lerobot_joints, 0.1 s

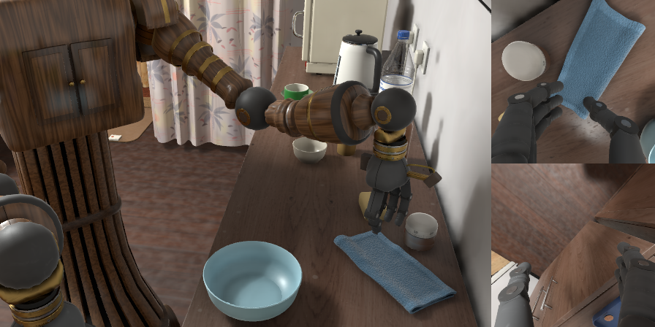R joints 52 0 60 0 -112 -90, 699 -237 853, 0 0 -100, 0 100 0, 126, tips 0 -75 145, 23 74 147, 0 74 147, -23 74 147. L joints 57 15 53 8 -108 95, 714 394 882, 5 2 -100, 25 -97 -1, 30, tips 0 25 145, 23 -23 147, 0 -23 147, -23 -23 147. Torso joints 671. Camera 1202 -276 1446, -72 50 -49, 57 82 0
{"right_j1.pos": 51.8, "right_j2.pos": 0.0, "right_j3.pos": 60.4, "right_j4.pos": 0.0, "right_j5.pos": -112.2, "right_j6.pos": -90.0, "right_grip.pos": 100, "right_thumb_x.pos": 0.0, "right_thumb_y.pos": -75.3, "right_thumb_z.pos": 145.1, "right_index_x.pos": 23.0, "right_index_y.pos": 73.6, "right_index_z.pos": 146.7, "right_middle_x.pos": 0.0, "right_middle_y.pos": 73.6, "right_middle_z.pos": 146.7, "right_ring_x.pos": -23.0, "right_ring_y.pos": 73.6, "right_ring_z.pos": 146.7, "left_j1.pos": 57.0, "left_j2.pos": 15.1, "left_j3.pos": 53.2, "left_j4.pos": 8.1, "left_j5.pos": -107.9, "left_j6.pos": 94.5, "left_grip.pos": 24, "left_thumb_x.pos": 0.0, "left_thumb_y.pos": 24.6, "left_thumb_z.pos": 145.1, "left_index_x.pos": 23.0, "left_index_y.pos": -23.4, "left_index_z.pos": 146.8, "left_middle_x.pos": 0.0, "left_middle_y.pos": -23.5, "left_middle_z.pos": 146.9, "left_ring_x.pos": -23.0, "left_ring_y.pos": -23.3, "left_ring_z.pos": 146.8, "t1.pos": 671.3}

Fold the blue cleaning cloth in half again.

{"right_j1.pos": 51.8, "right_j2.pos": 0.0, "right_j3.pos": 60.4, "right_j4.pos": 0.0, "right_j5.pos": -112.2, "right_j6.pos": -90.0, "right_grip.pos": 100, "right_thumb_x.pos": 0.0, "right_thumb_y.pos": -75.3, "right_thumb_z.pos": 145.1, "right_index_x.pos": 23.0, "right_index_y.pos": 73.6, "right_index_z.pos": 146.8, "right_middle_x.pos": 0.0, "right_middle_y.pos": 73.6, "right_middle_z.pos": 146.8, "right_ring_x.pos": -23.0, "right_ring_y.pos": 73.6, "right_ring_z.pos": 146.8, "left_j1.pos": 55.8, "left_j2.pos": 15.7, "left_j3.pos": 55.0, "left_j4.pos": 9.2, "left_j5.pos": -108.7, "left_j6.pos": 114.2, "left_grip.pos": 24, "left_thumb_x.pos": 0.0, "left_thumb_y.pos": 24.9, "left_thumb_z.pos": 145.4, "left_index_x.pos": 23.0, "left_index_y.pos": -23.3, "left_index_z.pos": 146.8, "left_middle_x.pos": 0.0, "left_middle_y.pos": -23.3, "left_middle_z.pos": 146.9, "left_ring_x.pos": -23.0, "left_ring_y.pos": -23.2, "left_ring_z.pos": 146.9, "t1.pos": 671.2}
